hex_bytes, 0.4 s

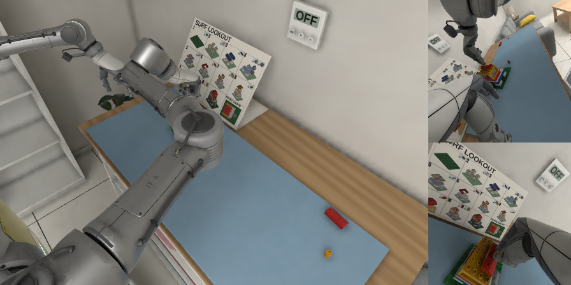R -89 617 785, 0 100 0, 91 0 43, 0, tips 18 45 135, 18 56 136, 7 47 74, -11 44 65. L -346 639 858, 0 100 0, -95 0 30, 52, tips 11 -4 134, 16 -97 135, 7 -47 80, -11 -43 71. Base. Camera 1585, 0 73 69, 100 0 0

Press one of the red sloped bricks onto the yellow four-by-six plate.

7E17F88CA800800800FFF80F8C97A182073679C8008047F88008067F88088067FB8017FA800805800800800800800800800800800800800800800800800
